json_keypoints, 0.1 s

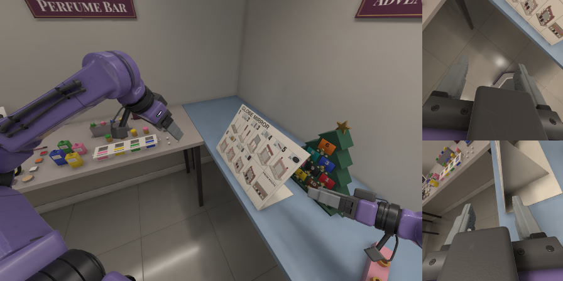R 489 -163 1062, 44 80 -41, 63 -60 -50, 60. L 439 299 1199, 45 -12 -88, -25 -97 0, 72. Base. Camera 130 33 1468, 72 30 -62, 38 -93 0
{"right": {"points": [435.8, -258.6, 1111.1, 463.5, -138.7, 1082.3, 513.9, -186.4, 1042.7]}, "left": {"points": [384.6, 313.0, 1305.4, 427.4, 254.2, 1199.4, 450.7, 343.3, 1199.4]}, "base": [0.0, 0.0, 0.000]}

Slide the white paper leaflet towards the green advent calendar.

{"done": true}
